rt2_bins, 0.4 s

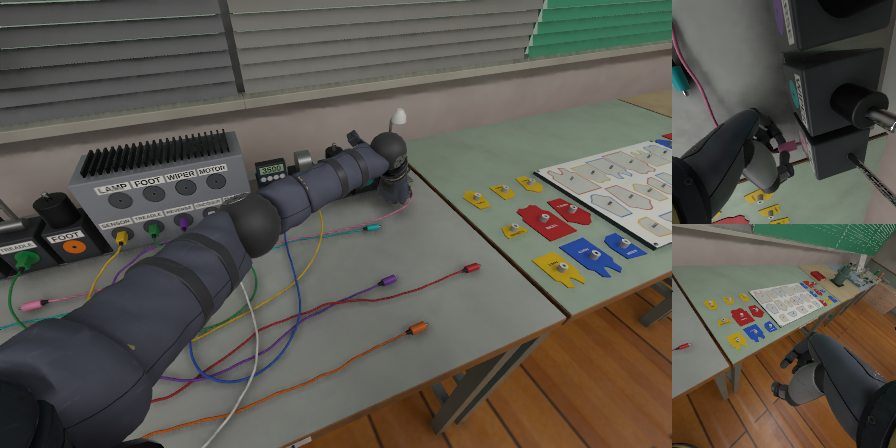R 430 -382 1090, 8 24 -97, 94 -34 -1, 13, tips 15 27 125, 15 67 126, 7 43 74, -10 40 66, -22 39 60. L 815 88 842, 89 -33 -32, 26 -22 94, 3, tips 17 -34 106, 18 -58 109, 7 -45 63, -10 -43 56, -22 -42 51. Base. Head 20 43. Camera 129 28 1296, 69 25 -68, 34 -94 0

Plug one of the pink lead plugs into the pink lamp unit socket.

0 128 128 128 128 128 128 220 128 128 128 128 128 128 128 128 128 128 128 128 128 128 128 132 133 128 128 128 128 255 128 129 129 128 127 128 128 128 128 128 128 128 128 128 128 128 128 128 128 128
